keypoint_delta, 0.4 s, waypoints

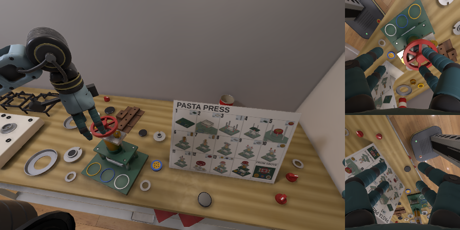R 301 242 86, 0 100 0, -62 0 -79, 50, tips 19 -33 131, 19 33 131, -19 32 131, -19 -33 131. L -239 343 295, 0 100 0, -55 0 84, 62, tips 19 39 131, 19 -39 131, -19 -39 131, -19 39 131. Base. Head 17 46. Camera 668, 0 72 70, 100 0 0

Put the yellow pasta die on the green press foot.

R500500501503501504497500497t500500500i500500500m500500500r500500500 L500500501498501504503501496t500500500i500500500m500499500r500501500 B501523354 E500500
